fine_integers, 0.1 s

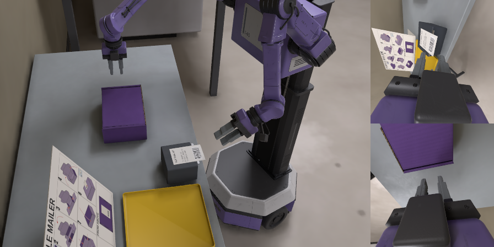R 624 -264 150, 0 0 -100, 92 -39 0, 28. L 467 261 133, 77 -27 -58, -55 19 -81, 34. Base. Camera 1120 1045 1147, -39 -61 -68, -85 52 2
62443,-26445,14954,26195,17290,-57,2837,46650,26081,13300,-14000,19582,-10064,3407,0,0,0

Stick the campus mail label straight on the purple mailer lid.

62680,-26576,14764,26221,17301,-83,2837,47007,26017,13195,-14025,19612,-10032,3407,-1281,-10,188
